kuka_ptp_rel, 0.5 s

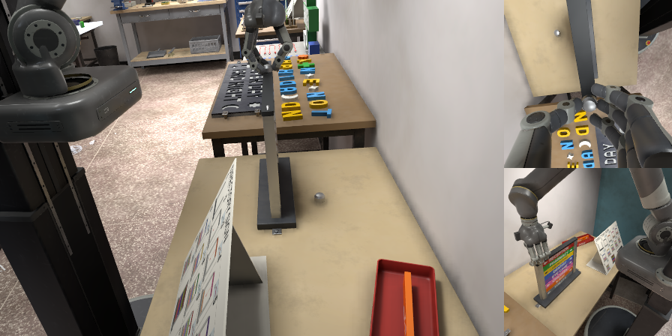R joints -37 29 12 101 -23 59 -141, 439 396 340, 0 0 -100, -100 5 0, 24, tips 0 -22 175, 30 14 175, 0 25 178, -30 14 175. Torso joints 892. Base. Camera 607 -716 623, -19 86 -48, 98 17 -9

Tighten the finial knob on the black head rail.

PTP_REL {A1 -9.16, A2 -0.54, A3 -11.64, A4 0.15, A5 7.47, A6 -0.52, A7 51.61}
GRIP(10.3)
SET_thumb({thumb_x 0.0, thumb_y -5.9, thumb_z 2.6})
SET_index({index_x 0.0, index_y 3.3, index_z 1.4})
SET_middle({middle_x 0.0, middle_y 2.7, middle_z 1.3})
SET_ring({ring_x 0.0, ring_y 3.5, ring_z 1.9})
